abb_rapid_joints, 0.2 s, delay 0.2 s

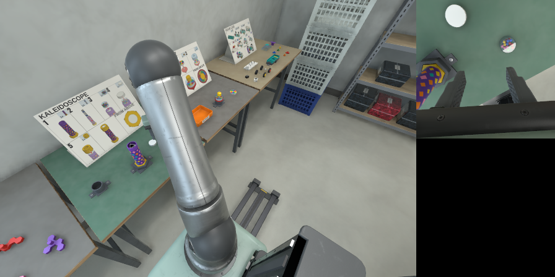R joints 24 32 -1 103 1 46 4, 508 -212 930, 0 1 -100, -50 -87 0, 57. Torso joints 528. Base. Camera -19 88 1537, 41 -52 -75, -79 -62 0
MoveAbsJ [23.5,32.0,-1.2,102.9,1.2,45.5,4.3], vmax, fine, tool0;
g_MoveTo 57.3;
Set_torso [527.7];
Set_base [0.0,0.0,0.0];

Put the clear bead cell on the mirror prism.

MoveAbsJ [28.1,39.6,-1.3,101.9,1.5,38.6,-0.6], vmax, fine, tool0;
